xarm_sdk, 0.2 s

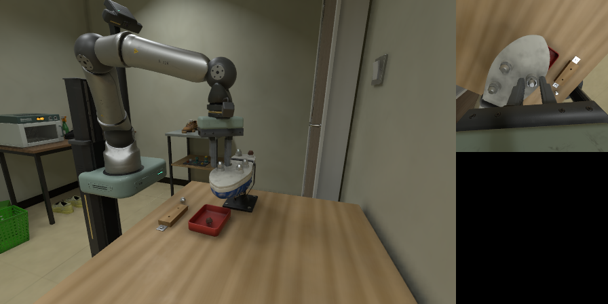R 564 -193 184, 0 0 -100, -82 -58 0, 27. Base. Camera 742 -694 348, -29 92 -25, 95 30 1
arm.set_servo_cartesian([564.3, -193.4, 183.6, 179.8, 0.1, -54.7])
arm.set_gripper_position(207)
base.move(0.0, 0.0, 0.0)

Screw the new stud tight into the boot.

arm.set_servo_cartesian([564.2, -193.1, 182.7, 179.8, 0.1, -54.6])
arm.set_gripper_position(0)
base.move(0.0, -0.2, 0.0)
